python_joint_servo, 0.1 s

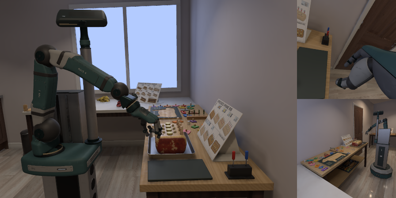R joints -84 2 120 19 24, 86 499 234, -24 11 -97, 43 91 0, 25, tips 15 19 125, 16 74 125, 6 43 74. Torso joints 605. Base. Camera 958 574 559, -98 -10 -19, -9 100 -3
arm.servo_j([-1.465, 0.032, 2.095, 0.324, 0.423])
arm.gripper.move(0.025)
arm.move_thumb(0.015, 0.019, 0.125)
arm.move_index(0.016, 0.074, 0.125)
arm.move_middle(0.006, 0.043, 0.074)
torso.move(0.605)
base.move(0.000, 0.000, 0.000)

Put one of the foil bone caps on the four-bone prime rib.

arm.servo_j([-1.467, 0.031, 2.096, 0.324, 0.423])
base.move(-0.040, 0.000, 0.000)
